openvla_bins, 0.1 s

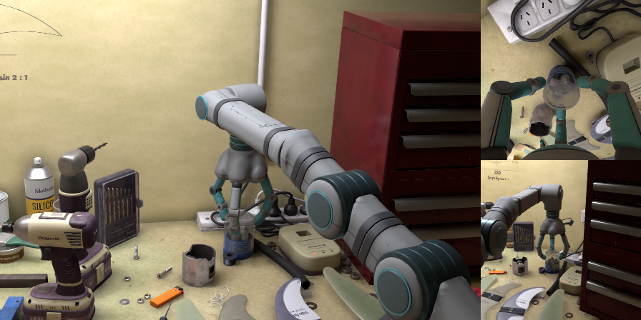R -3 140 1470, -4 94 34, 76 25 -60, 69, tips 0 -43 178, 38 22 178, -38 23 178. Camera 1618, 4 -94 -34

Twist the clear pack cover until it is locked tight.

128 128 128 129 124 127 109 128 124 128 130 129 128 125 129 128
